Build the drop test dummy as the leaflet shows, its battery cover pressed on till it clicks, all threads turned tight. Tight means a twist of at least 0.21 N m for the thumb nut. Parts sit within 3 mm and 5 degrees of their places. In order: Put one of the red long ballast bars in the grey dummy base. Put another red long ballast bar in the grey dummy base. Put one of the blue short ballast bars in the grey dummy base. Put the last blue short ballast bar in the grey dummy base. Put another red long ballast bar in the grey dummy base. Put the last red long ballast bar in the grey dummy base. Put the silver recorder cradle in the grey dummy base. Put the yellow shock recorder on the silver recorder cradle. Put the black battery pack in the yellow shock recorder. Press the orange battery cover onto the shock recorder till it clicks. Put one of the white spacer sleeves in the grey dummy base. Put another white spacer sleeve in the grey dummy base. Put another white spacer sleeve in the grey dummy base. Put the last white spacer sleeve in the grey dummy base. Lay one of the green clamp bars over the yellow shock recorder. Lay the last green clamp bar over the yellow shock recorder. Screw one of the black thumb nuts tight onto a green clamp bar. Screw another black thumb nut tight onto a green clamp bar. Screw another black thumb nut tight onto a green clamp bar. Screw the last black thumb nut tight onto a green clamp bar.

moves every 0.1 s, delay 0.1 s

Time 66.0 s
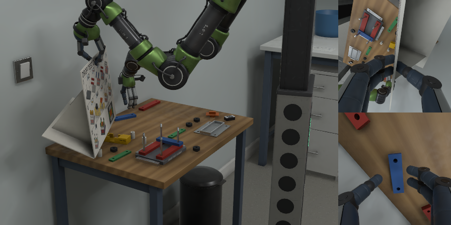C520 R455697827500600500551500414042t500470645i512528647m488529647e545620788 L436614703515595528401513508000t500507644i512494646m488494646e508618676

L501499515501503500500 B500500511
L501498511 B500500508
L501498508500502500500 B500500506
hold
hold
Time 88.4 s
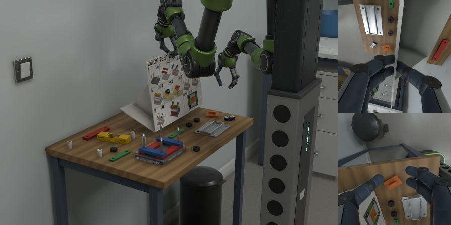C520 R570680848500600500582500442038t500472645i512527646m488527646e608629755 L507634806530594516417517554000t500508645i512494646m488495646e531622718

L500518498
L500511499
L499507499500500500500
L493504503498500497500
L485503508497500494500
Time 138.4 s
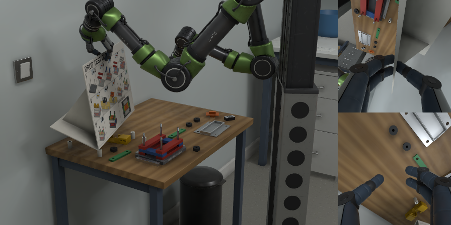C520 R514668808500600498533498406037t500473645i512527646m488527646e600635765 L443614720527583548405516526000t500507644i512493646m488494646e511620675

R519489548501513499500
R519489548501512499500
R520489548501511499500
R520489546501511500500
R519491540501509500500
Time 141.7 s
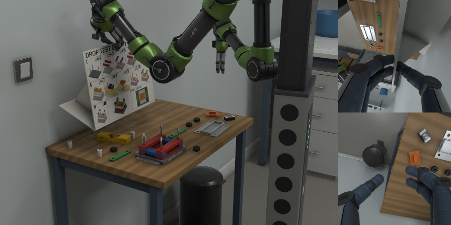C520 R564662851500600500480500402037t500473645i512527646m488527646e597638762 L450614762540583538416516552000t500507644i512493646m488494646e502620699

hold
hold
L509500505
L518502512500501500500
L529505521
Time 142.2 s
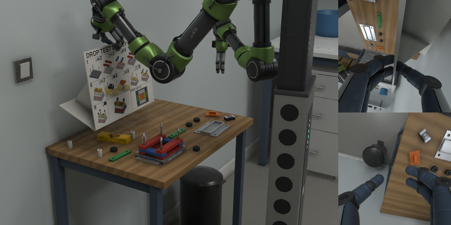C520 R564662851500600500480499402037t500473645i512527646m488527646e597638762 L451615763540583538416516552000t500507644i512493646m488494646e502620699

L537506527
L541508531500501500500
L542508533
L542509533500502500500
L542509532
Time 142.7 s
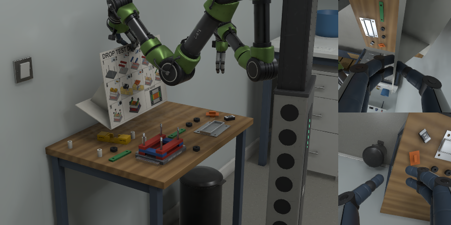C520 R564662851500600500480499402037t500473645i512527646m488527646e597638762 L466618775540584537417516554000t500507644i512493646m488494646e510623703

L542510531501502500500
L542510531
L542510532501501500500
L542510532500501500500
L542510532
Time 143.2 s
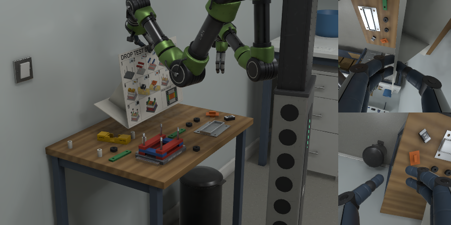C520 R564662851500600500480499402037t500473645i512527646m488527646e597638762 L483623789541583537418516555000t500507644i512493646m488494646e520626707

L542509531
L542510531
L541509530
L535508526501499500500
L528505520501498500500
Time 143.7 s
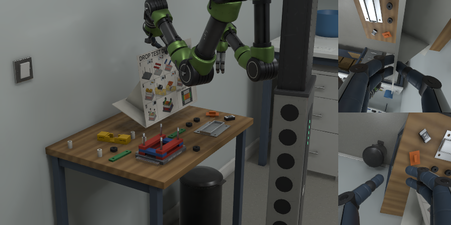C520 R564662851500600500480499402037t500473645i512527646m488527646e597638762 L500627802541584536419516556000t500507644i512493646m488494646e528627711

L517503511
hold
L502499500
hold
hold
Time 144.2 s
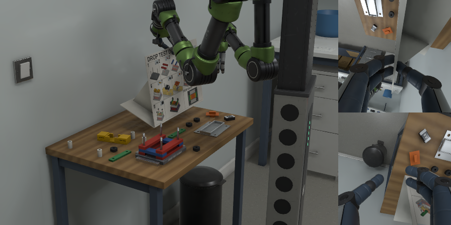C520 R564662851500600500480499402037t500473645i512527646m488527646e597638762 L506629807541583537418516555000t500507644i512493646m488494646e531627712

hold
L500509499501499500500
L499519499
L499528499
L500528498
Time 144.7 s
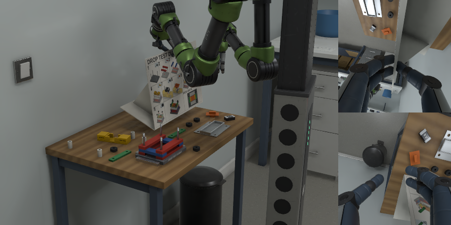C520 R564662851500600499480499402037t500473645i512527646m488527646e597638762 L506633807541583538417516554000t500507644i512493646m488494646e532628711

L500524498
L501517498
L501511499
L500507499500499499500
L493504503499499497500
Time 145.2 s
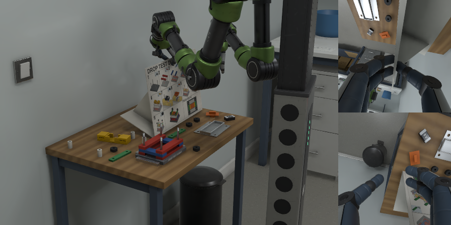C520 R564662851500600499480499402037t500473645i512527646m488527646e597638763 L506642807541583538417516554000t500507644i512493646m488494646e534630707

L485503507497500494500
L476505513494500491500m500524486
L470507517493500489500
L466510519492500487500
L466512520492500486500
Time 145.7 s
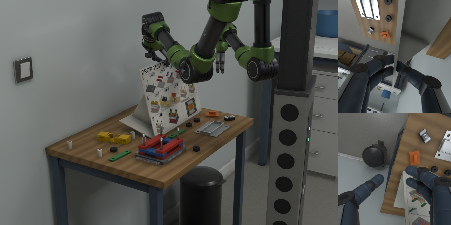C520 R564662851500600500480499402037t500473645i512527646m488527646e597638763 L498644812550580533420529552000t500507644i512493646m488494646e528626713

L467514519492500486500
L470515517493500488500
L476513513494499490500
L482511509495500492500t500481490i500518491m500518491
L489506505t500493497i500506497m500506497
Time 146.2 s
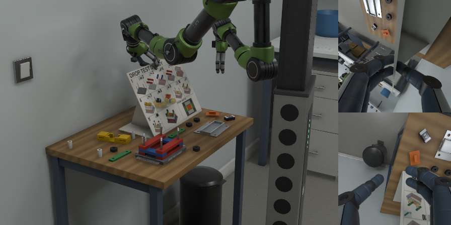C520 R564662851500600500480499402037t500473645i512527646m488527646e597638762 L485650820564573524427549548000t500507644i512493646m488494646e513611726

Lt500501500i500499500m500499500
Lt500502500i500498500m500498500
Lt500504500i500498500m500498500
L500500499500499500500t500504500i500497499m500497499
Lt500511501i500489500m500488500
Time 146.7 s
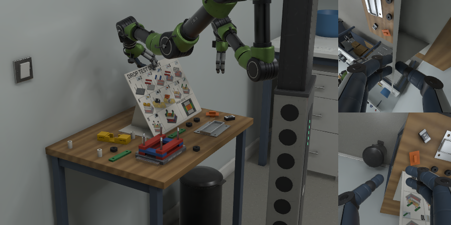C520 R564662851500600500480499402037t500473645i512527646m488527646e597638762 L483651821566571522429552547004t500510644i512490646m488490647e510606730

Lt500510501i500488500m500486500
Li500492500m500491500
Lt500504500i500497500m500497500
hold
hold
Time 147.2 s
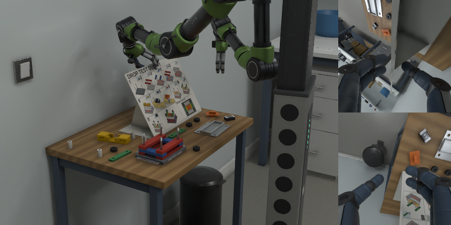C520 R564662851500600499480499402037t500473645i512527646m488527646e597638762 L483651821567571523428552547026t500521645i512479646m488478646e510606730

hold
L497494500500501500500t500502500i500498500m500498500
L494487502
L488476505t500502500
L486469507
L489475506
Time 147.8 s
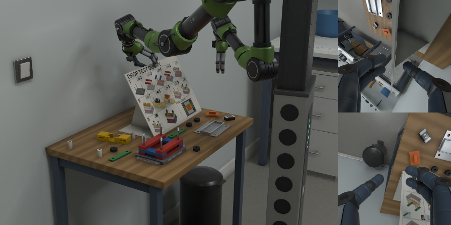C520 R564662851500600500480499402037t500473645i512527646m488527646e597638762 L481648822567571522429552547030t500524645i512477646m488477646e508603731

L494485503
hold
hold
L501498498
hold
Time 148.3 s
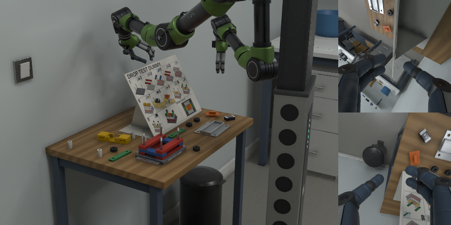C520 R564662851500600499480499402037t500473645i512527646m488527646e597638762 L478642824567571522429552547030t500524645i512477646m488477646e506599734

hold
R488503492500493500500t500490500i500509500m500509500 L501491487499499501500
R475507483500486500500t500486500i500513500m500513500 L501484473498499502500
R461515471500477500500m500512500 L499481453496497504500
R453519462501472500500 L496484438494496506500
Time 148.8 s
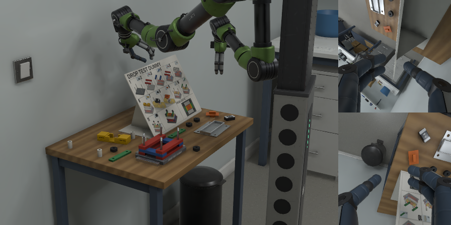C520 R561663849500600499486499401051t500465645i512533646m488533646e598638762 L478640821566572522428552546030t500524645i512477646m488477646e507602731

R450522453500468501500 L494490428492494508500
R452522447500466501500 L492496424491494509500
R459521441500465501500 L492501424490493510500
R467520436500465501500 L492503424490492510500
R482519431500465501500 L493505424489492510500
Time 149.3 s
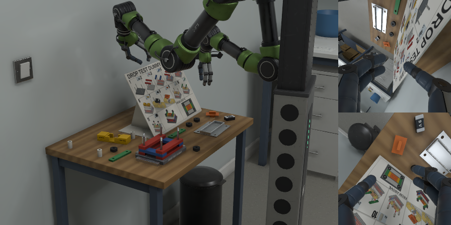C520 R542671831501600500530500405064t500459645i512539646m488540646e610636759 L475636793555581520419547535030t500524645i512477646m488477646e512617717

R498518429499467501500 L494505424489491510500
R517520432499470501500 L495505424489490510500
R530524437499473501500 L496505424490489510500
R537533444499476501500 L497506424490488510500
R537540451499478501500 L497507424490487510500
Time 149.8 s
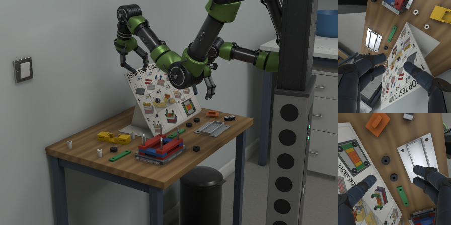C520 R541680804501600500569500428064t500459645i512539646m488540646e633628758 L472639762540591515409538516030t500524645i512477646m488477646e519628702

R528541462499481501500 L499508424490486509500
R516536473499484501500 L499508424490485509500
R507524484500489500500 L500508424491484509500
R502512492 L501508424491483509500
R501504497500498500500 L502509424492482509500
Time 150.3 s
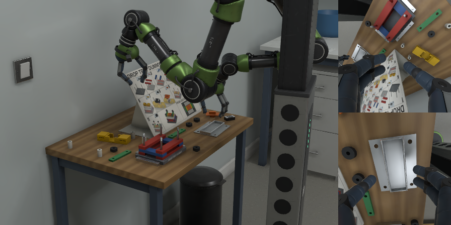C520 R551695789500600500586500448064t500459645i512539646m488540646e649619765 L471642731525596510404525493030t500524645i512477646m488477646e530635687

L504510424492480509500
L505511424492479509500
L507512425493478509500
L508514426494477509500
L508516426494476508500
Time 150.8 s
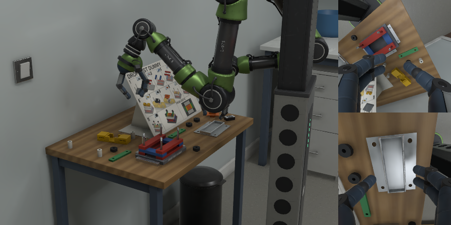C520 R551696788500600500586500450064t500459645i512539646m488540646e649619766 L471646700510599505407511464030t500524645i512477646m488477646e546639675

L509519427495475507500
L509521427496474506500
L508524428497474504500
L506526431498475502500
L502525441499478500500
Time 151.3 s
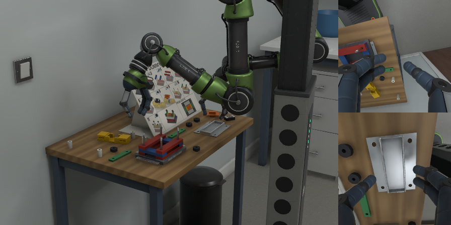C520 R551696788500600500586500450064t500459645i512539646m488540646e649619766 L475654670500600501425501433030t500524645i512477646m488477646e563639670

L500521454499483499500
L499514472
L499507486499495500500
hold
hold
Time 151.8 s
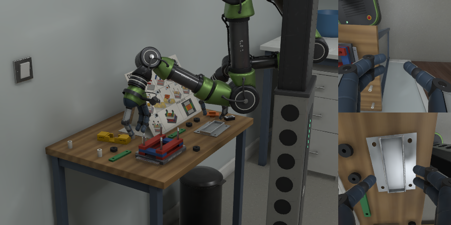C520 R551696788500600500586500450064t500459645i512539646m488540646e649619766 L475661652500600501442501419030t500524645i512477646m488477646e565638673

L500500500
hold
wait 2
R499500500 L499500501
L499500501
hold
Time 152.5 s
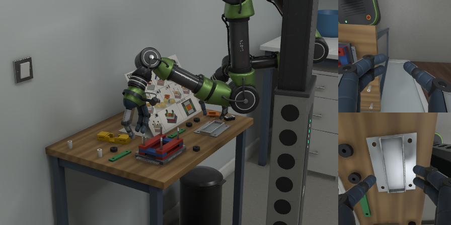C520 R551696788500600500586500450064t500459645i512539646m488540646e649619766 L475661652500600501442500418030t500524645i512477646m488477646e565638673

hold
L500500500
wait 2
R501507501
R501515501
R501522502
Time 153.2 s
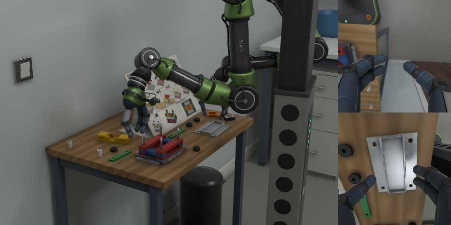C520 R551697788500600500586500450064t500459645i512539646m488540646e648619766 L474662652500600501442500418030t500524645i512477646m488477646e564638673

R501524501
R501523501
R501521500
R500517500
R500513500
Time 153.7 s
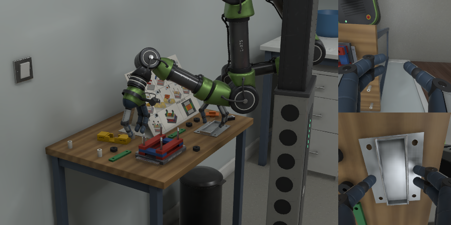C520 R551706789500600500586500450064t500459645i512539646m488540646e646621765 L474662652500600501442500418030t500524645i512477646m488477646e564638673

hold
hold
hold
Rt500504500i500496500m500496500
Rt500512500i500489500m500488500
R501501500t500508500i500494500m500494500
